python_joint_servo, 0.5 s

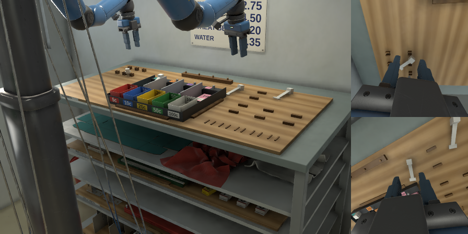R joints -3 37 65 -3 -95 19, 675 -200 173, 13 -4 -99, -28 -96 1, 40. L joints 13 32 73 4 -103 -114, 615 321 168, 4 -6 -100, -98 21 -5, 40. Torso joints 828. Base. Camera -600 -883 514, 72 58 -39, 61 -79 -5
right.servo_j([-0.045, 0.647, 1.133, -0.050, -1.650, 0.325])
right.gripper.move(0.040)
left.servo_j([0.221, 0.555, 1.282, 0.068, -1.806, -1.993])
left.gripper.move(0.040)
torso.move(0.828)
base.move(0.000, 0.000, 0.000)

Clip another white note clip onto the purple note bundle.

left.servo_j([0.273, 0.635, 1.180, 0.025, -1.812, -2.434])
